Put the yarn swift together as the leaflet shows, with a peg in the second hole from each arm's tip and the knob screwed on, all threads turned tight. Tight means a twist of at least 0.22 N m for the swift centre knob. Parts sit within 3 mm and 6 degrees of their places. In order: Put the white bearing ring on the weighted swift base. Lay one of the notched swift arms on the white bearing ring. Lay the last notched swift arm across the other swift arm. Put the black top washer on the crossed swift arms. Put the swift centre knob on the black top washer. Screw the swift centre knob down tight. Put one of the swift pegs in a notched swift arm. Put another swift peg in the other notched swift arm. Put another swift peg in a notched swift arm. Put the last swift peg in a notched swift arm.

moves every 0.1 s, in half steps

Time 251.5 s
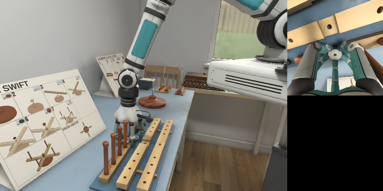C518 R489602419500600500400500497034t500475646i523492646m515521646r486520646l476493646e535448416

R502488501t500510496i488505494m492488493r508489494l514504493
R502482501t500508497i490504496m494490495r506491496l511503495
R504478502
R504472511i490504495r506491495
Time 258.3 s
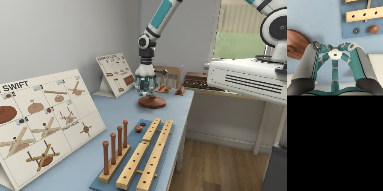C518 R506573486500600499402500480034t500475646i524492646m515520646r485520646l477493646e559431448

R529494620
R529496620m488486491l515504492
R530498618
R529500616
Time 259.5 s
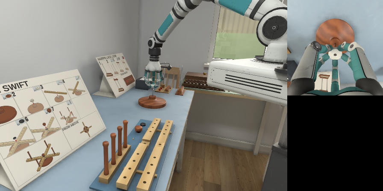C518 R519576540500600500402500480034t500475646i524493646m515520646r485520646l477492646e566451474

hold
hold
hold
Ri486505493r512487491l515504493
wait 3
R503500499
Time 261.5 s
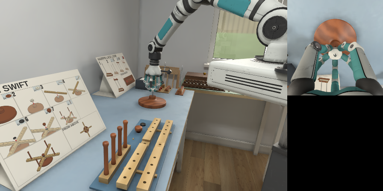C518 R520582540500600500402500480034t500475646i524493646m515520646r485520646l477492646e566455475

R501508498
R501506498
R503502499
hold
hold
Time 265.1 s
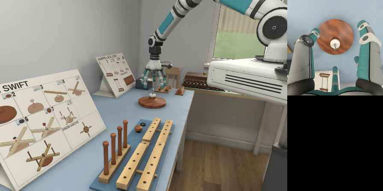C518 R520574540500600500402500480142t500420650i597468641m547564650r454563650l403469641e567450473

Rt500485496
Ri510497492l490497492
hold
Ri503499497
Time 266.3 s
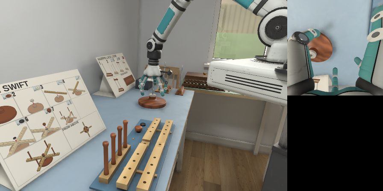C518 R516578508500600501401500490125t500428646i612464629m541557647r459557646l387464629e563439462

R493514373498518499500t500506500m494491500r506491500
R493514373499518502500t500507500m493491500r507491500
R493514373499518502500t500508500m493491500r507491500
R493514373498518499500t500508500m493491500r507491500
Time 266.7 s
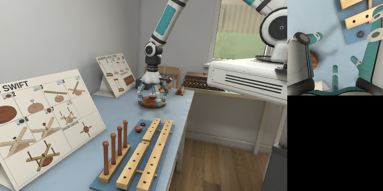C518 R514581484500600501400500502104t500436646i612464629m534547647r466547646l387464629e559433450

R492514375498518499500t500508500m493490500r507490500
R492514375499518502500t500508500m493490500r507490500
R494514374499518502500t500508500m493490500r507490500
R494514374497518501500t500509500m493490500r507491500
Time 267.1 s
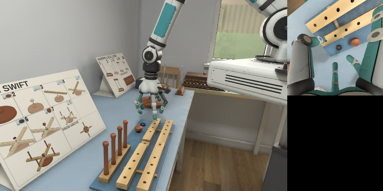C518 R511585454500600501402500518075t500447646i612464629m525534647r475534646l387464629e554431437

R493514377497516501500t500510500m493491500r507491500
R493514385498514499500t500511500m497496500r504495500
R494512396498512499500t500511500m497496500r503496500
R495512412499508502500t500511500m498496500r502497500
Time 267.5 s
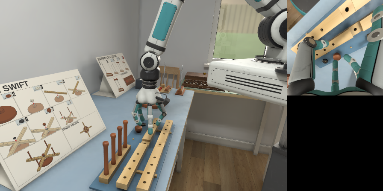C518 R509588430501600501404501528055t500461646i612464629m520528647r481527647l387464629e549431424

R496514428499504502500t500505500m499499500r500499500
R498516447t500506498i499500501m495493498r505493498l501500501
R498514463t500501500i501500500m499499500r501499500l500499500
R500508482t500503500
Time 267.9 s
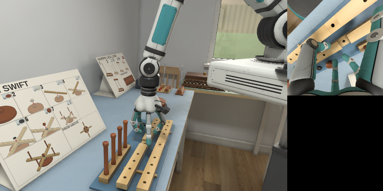C518 R508591420500600501404500528045t500467646i613463629m517524646r483524646l387463629e546433416

Rt500506498i498501502m497496498r502496498l501500501
Rt500499500i499500501m501501500r499501500l500501500
Rt500498501m501501500
R503498499t500503499i498500501m498497499r502497499l501500500
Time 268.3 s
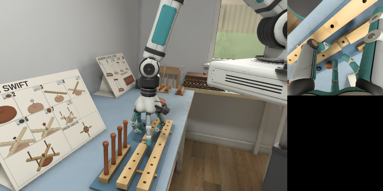C518 R508591420500600500404500528045t500467646i613463629m517524646r483524646l390465632e545434416

Rt500512496i495501504m494492496r506492496l503501502
Rt500513495i494502505m493491496r507491496l505501504
Rt500496503i503499497m503505502r497505502l498499498
Rl494498495
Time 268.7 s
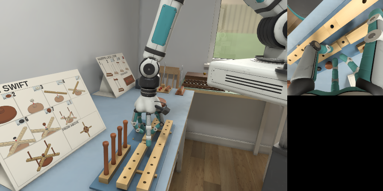C518 R508591420500600500404500528033t500474644i610464632m514520644r486520644l395466636e545434416

hold
R503502499t500497501
R503518499500502500500l496499496
R504532500l497499497
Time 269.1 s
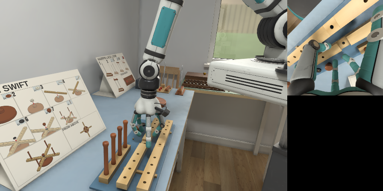C518 R508593420500600500404500529045t500469647i613463629m518525646r482525646l390464632e544435416

R504536500
R502528501499500502500l496499496
R502516501
Rl497499497
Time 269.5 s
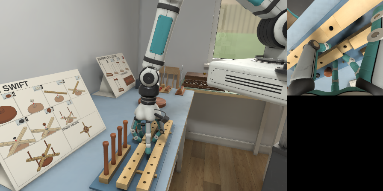C518 R508600420500600500404500529045t500469647i613463629m518525646r482525646l389464631e540440417

Rl497499497
hold
Rt500502500m500499500r500499500l498499498
Rt500506500m497496500r502496500
Rt500509500m495493500r504494500
Rt500510500m494491500r506492500
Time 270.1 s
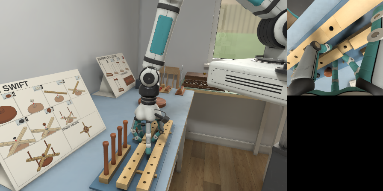C518 R508600420500600500404500529037t500474647i613463629m516522647r484522646l388463630e540440417

Rt500501500m497496500r504495500
Rt500506497i499500501m498496498r502497498
Rt500518490i497501503m492488492r507489493l502501502
Rt500527483i495502505m488481487r511482488l505502505
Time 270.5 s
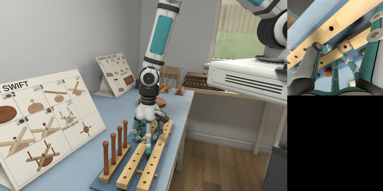C518 R508600420500600500404500529032t500476647i612463629m514520647r486520647l388463630e540440417

Rt500529481i494502505m487479485r513480486l508503507
Rt500529481i494502505m487478485r512479486l508502506
Rt500528482i494502505l507502505
Ri494502505m488478486l506502504
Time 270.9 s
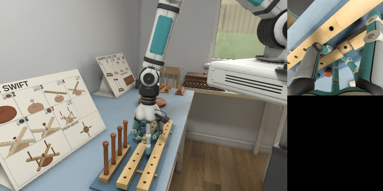C518 R508600420500600500404500529029t500478646i605466636m511519646r488520645l397466638e540440417

Ri494502504m489477486r510478487l506502504
R503496499i494502504l506502504
R503492499i494502504l506502504
R503484499497500501500i493502504m490477486r509478487l505502503
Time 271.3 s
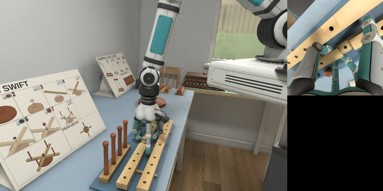C518 R508599420500600500404500529029t500478646i598468641m511519646r488519645l404469642e541440417

R502476501495500502500
R503468504495500502500
R504460511495500502500i497501501m491476486l501500500
R505454525497500501500
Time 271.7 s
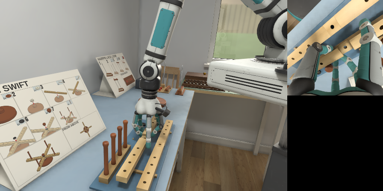C518 R508593421499600496404500529029t500478646i592470644m512519646r488519645l407470644e545435418

R505456556500496500500i497501501r508478487l502500501
R506460586500494500500l503501501
R507458606500490500500
R508456616500488500500
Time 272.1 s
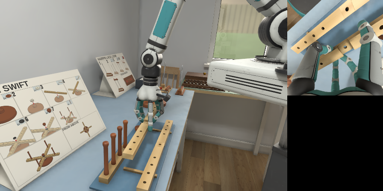C518 R510584437499600496403500525029t500478646i589471645m512519646r488519645l410471645e552429428

R509456619500486500500m492476485r507477487
R508460621500484500500
R508464621501484498500
R509470623503484499500
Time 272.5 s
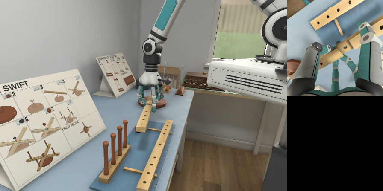C518 R511576463500600495401500514029t500477646i589471645m512519646r488519645l411471645e559427439

R508476625502482501500
R510482626500482500500m493475486r506477488
R510486626500482500500
R510490626502484501500
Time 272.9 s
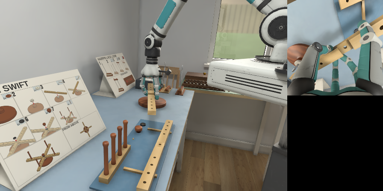C518 R513572490500600495400500500029t500477646i589471645m512519646r488519645l411471645e563431451

R507494627503484499500
R507496627503484499500
R508498625502484501500
R509498623500486500500m494475486r505477488
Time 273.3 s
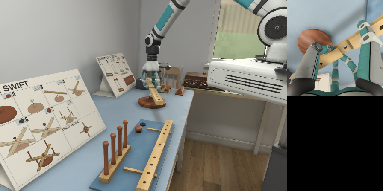C518 R515572518501600496401500488029t500477646i589471645m512519646r488519645l411471645e565440464

R509500615500488500500
R508502603502490501500
R508504587502494501500
R507506571502496501500
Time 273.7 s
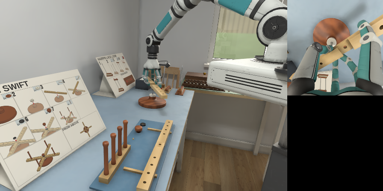C518 R517573540501600495402500481029t500477646i589471645m512519646r488519645l411471645e566453474

R505512552t500529481m495475486r504477488
R505514534
R503508515
R503500504
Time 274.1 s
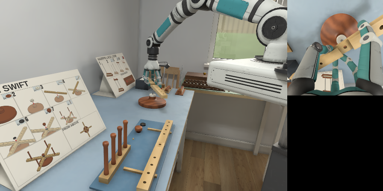C518 R518576549501600496402500480029t500477646i589471645m512518646r487518645l411471645e566460479

hold
Rm496475486r503477489
hold
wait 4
R500500500501500498500m497475487r502477489
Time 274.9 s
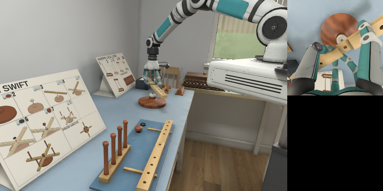C518 R518576549501600496402500480029t500477646i589471645m512518646r487518645l411471645e566460478

R498504499
R500504500501500498500
R503504499
R503506499
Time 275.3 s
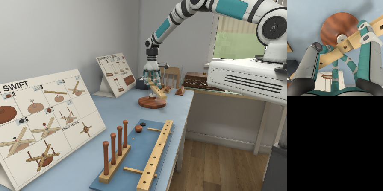C518 R517577549502600497402502480029t500477646i589471645m512518646r487518645l411471645e565461478

R503508499
R503506499m498474487
R503506499
Rr501478490
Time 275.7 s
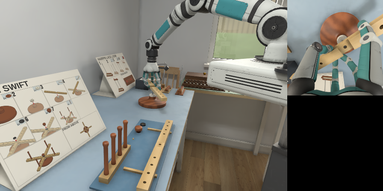C518 R517579549502600497402502480029t500477646i589471645m513518646r487518645l411471645e565463479

hold
hold
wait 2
R501500498
R501502498m499474487r500477490
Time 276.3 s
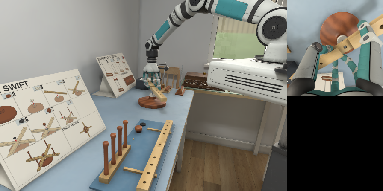C518 R517580549502600497402502480029t500477646i589471645m513518646r487518645l411471645e565463479

R501504498
R503506499
R503506499
R503504499
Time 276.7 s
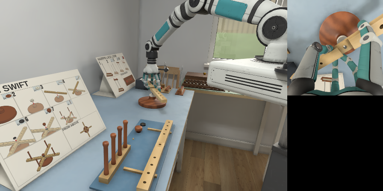C518 R517582549502600497402502480029t500477646i589471645m513518646r487518645l411471645e564464479

R503502499
Rr499477490
hold
hold
R503498499
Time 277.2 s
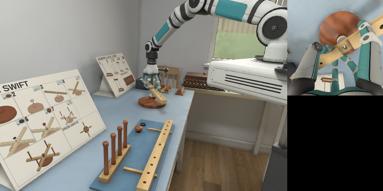C518 R517582549502600497402502480029t500477646i589471645m513518646r487518646l411471645e564465479

R503504499
R504508497
R504508497m500475487r498478490
R503506499
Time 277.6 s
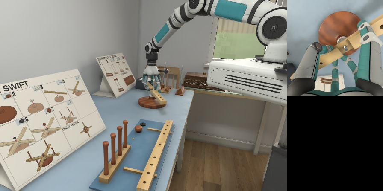C518 R517584549502600497402502480029t500477646i589471645m513518646r487518646l411471645e564466480

R503506499
R503508499
R503508499
R503508499
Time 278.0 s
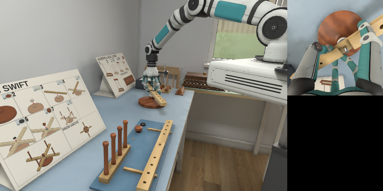C518 R517586549502600497402502480029t500477646i589471645m513518646r487518645l411471645e564467480

R503508499
R503506499
Rt500530480m501474487r497477490
hold
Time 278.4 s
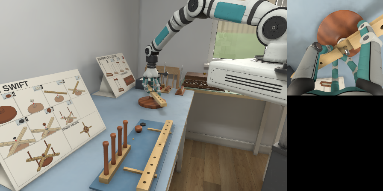C518 R517588549502600497402502480029t500477646i589471645m513518646r487518645l411471645e564468480

hold
Rt500517492m499487495r500489496
R503496499t500501500m499500500r501500500
Rt500499500m501500500r500501500
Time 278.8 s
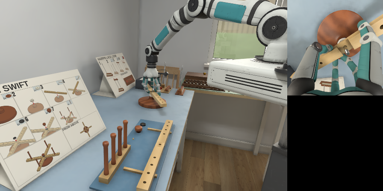C518 R517588549502600497402502480031t500475647i589471645m512519646r487519646l411471645e564468480

R503494499m501500500r499500500
R503494499t500500499m501500499r498500499
R503488499t500500499m501500499
R504470497t500496499i502500499m504504499r496504500l498500499
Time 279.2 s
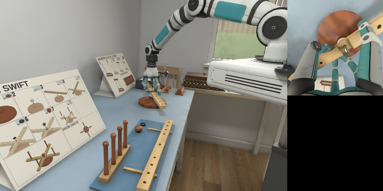C518 R517586549502600497402502480034t500473647i589471645m514520646r486520645l411471645e564467480

R504452488t500495499i511497494m506506500r495506501l488496494
R510454454502504501500i516495491m505505501r496505501l484495491
R517468417502508501500t500498500i513496492m502503501r498502501l485495490
R523484388500510500500t500500501i512496491l490497492
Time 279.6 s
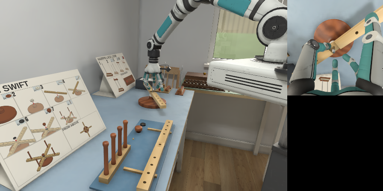C518 R519578536501600498401501484046t500469646i604466636m518525646r481525646l395466636e565454475

R525494376500512500500i509497493l492497493
R525498371500514500500i507498494l494498495
R525498371500514500500
R528498370498514499500
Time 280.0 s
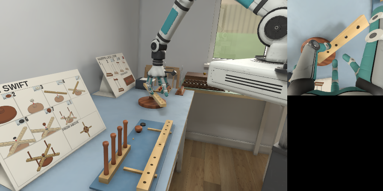C518 R524578509501600499400501494046t500469647i612464630m518525646r481525647l388463630e566438463

R528498370498516499500l500500499
R523500370499518502500
R519502370499518502500l499500499
R516506371500516500500
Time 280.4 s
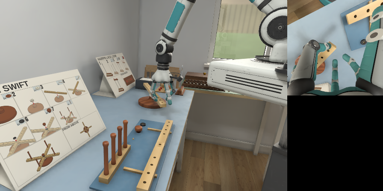C518 R527578481500600499400501507046t500469647i612464629m518525646r481525647l387463629e566428450

R511510371500516500500
R505512370500516500500
R501514370497516501500
R496520370497516501500
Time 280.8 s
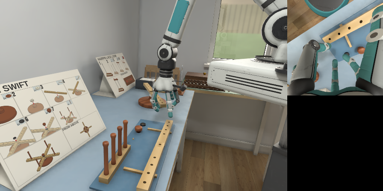C518 R527582453501600500402501519046t500469647i612464629m518525646r481525647l387463629e562424438

R492522375499514502500
R490522383500512500500
R489522394500510500500
R490522410499506502500
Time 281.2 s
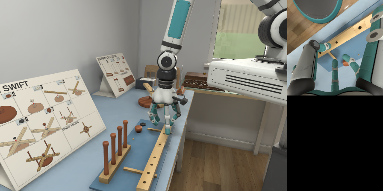C518 R525587429501600501404500528046t500469647i612464629m518525646r481525647l387464629e554426424

R492520427497504501500
R496520446
R496518464
R498510481
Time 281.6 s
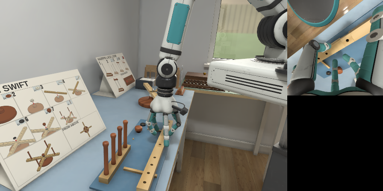C518 R523591418501600500404500529046t500469647i612464629m518525646r481525647l387464629e549429416

hold
hold
hold
hold
hold
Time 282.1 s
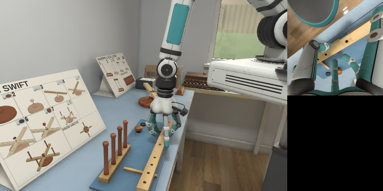C518 R523591418500600500404500529046t500469647i612464629m518525646r481525647l387464629e549430416

hold
R500518500
R500536500501500503500
R503540499
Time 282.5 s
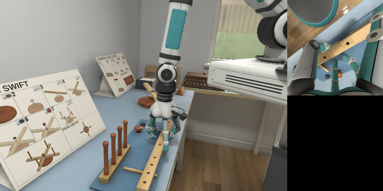C518 R523595418500600500404500529046t500469647i612464629m518525646r481525647l387464629e546433416

R503530499
R502514501
hold
R503498499
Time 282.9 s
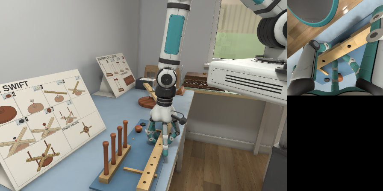C518 R523599418499600500404499529046t500469647i612464629m518525646r481525647l387464629e543437416

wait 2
R502498501
Rt500504500m498497500r503497500
Rt500508500m496495500r505494500
Rt500511500m495492500r506492500
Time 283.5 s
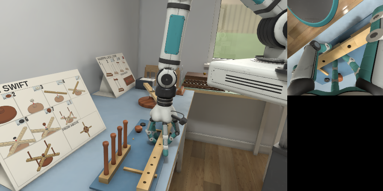C518 R523599418499600500404499529040t500473647i612464629m517523647r484522647l387464629e543437416

Rt500506500m494491500r503495500
Rt500499499m497496500r500499499
Rt500513493i498500502m495493495r506491494l502501502
Rt500524487i495501505m491486490r512484490l506502505
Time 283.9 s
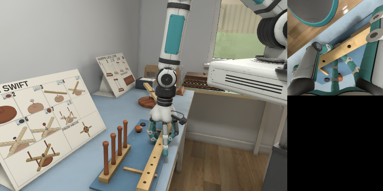C518 R523599418499600500404499529032t500475647i612464630m513519647r486519646l387464629e543437416

Rt500531481i494502505m487481486r515479486
Rt500530481i494502505m488479486r513478486l506502505
Ri494502505r511477486l506502505
Ri494502505m489478486l506502505
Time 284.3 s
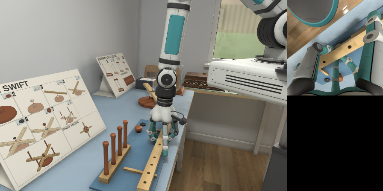C518 R523600418499600500404499529029t500478646i606466635m511520646r490520646l394466634e543437416

Ri494502504m490478486r510476486l506502504
Ri495502503r509476486l507502504
R503496499498500499500i497501502l507502504
R504492500496500500500i495502503l507502504
